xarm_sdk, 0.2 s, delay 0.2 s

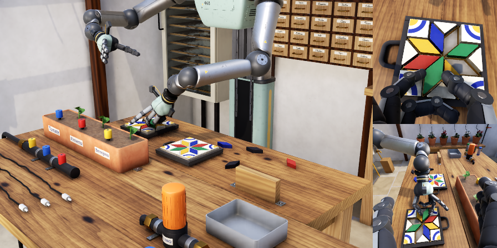R 552 -142 316, 6 95 -31, 100 -4 7, 126, tips 0 -75 145, 23 74 147, 0 74 147, -23 74 147. L 513 -1 49, 2 -63 -77, -100 -5 2, 22, tips 0 19 145, 23 -103 128, 0 -21 148, -23 22 98. Base. Camera 1635 1422 646, -64 -70 -32, -73 68 -2
right.set_servo_cartesian([552.4, -142.2, 316.3, 168.2, -71.2, 98.9])
right.set_gripper_position(850)
right.move_thumb(0.0, -75.3, 145.1)
right.move_index(23.0, 73.6, 146.7)
right.move_middle(0.0, 73.6, 146.7)
right.move_ring(-23.0, 73.6, 146.7)
left.set_servo_cartesian([512.5, -0.8, 49.3, 178.8, -39.3, -86.3])
left.set_gripper_position(150)
left.move_thumb(0.0, 19.3, 145.0)
left.move_index(23.0, -103.3, 128.1)
left.move_middle(0.0, -20.7, 147.9)
left.move_ring(-23.0, 21.5, 97.6)
base.move(0.0, 0.0, 0.0)

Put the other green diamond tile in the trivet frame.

right.set_servo_cartesian([552.3, -142.4, 316.4, 168.0, -71.2, 99.0])
left.set_servo_cartesian([512.6, -0.7, 48.0, 178.8, -39.3, -86.3])
left.set_gripper_position(280)
left.move_thumb(0.0, 31.3, 144.0)
left.move_index(23.0, -103.1, 128.6)
left.move_middle(0.0, -29.7, 147.9)
left.move_ring(-23.0, 21.6, 97.8)
base.move(-0.1, 0.1, 0.0)
